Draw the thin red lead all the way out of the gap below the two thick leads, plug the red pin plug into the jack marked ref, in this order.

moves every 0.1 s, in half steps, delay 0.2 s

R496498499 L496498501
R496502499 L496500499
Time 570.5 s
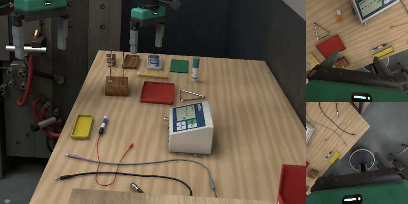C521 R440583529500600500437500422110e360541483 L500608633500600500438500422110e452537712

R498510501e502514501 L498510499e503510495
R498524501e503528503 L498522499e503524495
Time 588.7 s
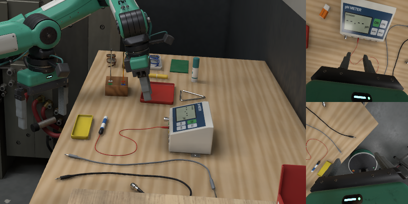C521 R440625529500600500437499422110e360583483 L504632595526597499498500400040e463571685

done
